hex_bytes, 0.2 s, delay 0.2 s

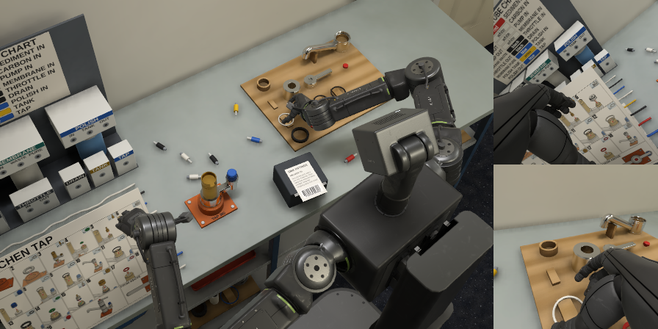R 131 1536 1206, -54 83 14, 25 0 97, 39, tips 12 4 104, 13 75 105, 6 37 62, -8 34 56, -18 33 50. L -226 1296 665, 0 100 0, 65 0 -76, 81, tips 13 10 103, 18 -89 104, 3 -90 105, -11 -90 102, -24 -88 86. Base. Camera 1597, 0 83 55, 100 -1 0

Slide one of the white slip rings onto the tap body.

80080080080080080085B800800800800800800800800800800800800800800800800800800800800800000800800800800800800800800800800800800800800800800800800
